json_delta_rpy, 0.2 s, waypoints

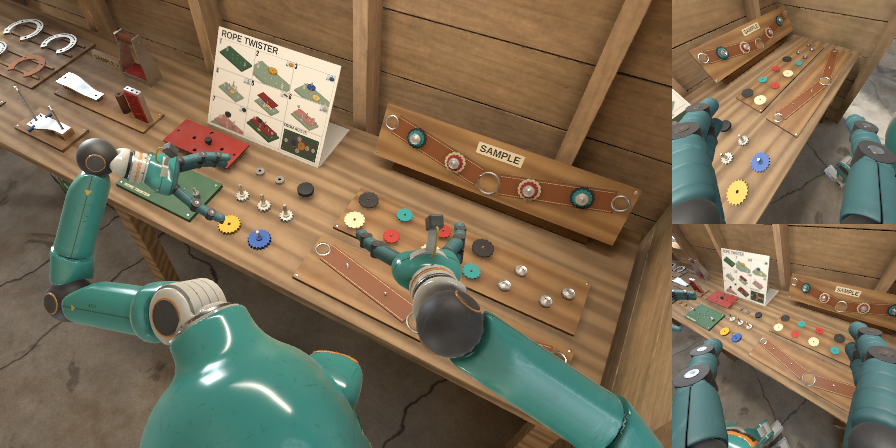R 327 55 1322, 48 72 -50, 82 -58 -6, 126, tips 0 -75 146, 12 74 147, -12 74 147. L 186 465 1169, 75 -45 -48, -55 -83 -8, 126, tips 0 75 145, 12 -74 147, -12 -74 147. Base. Camera -20 -249 1949, 34 50 -80, 80 -60 -3

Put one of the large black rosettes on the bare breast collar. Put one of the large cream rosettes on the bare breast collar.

{"right": {"position": {"x": -0.2, "y": -0.1, "z": 0.1}}, "left": {"position": {"x": -0.2, "y": -0.1, "z": 0.1}}, "base": {"forward": -14.8, "left": 34.2, "turn_left": 0.0}}
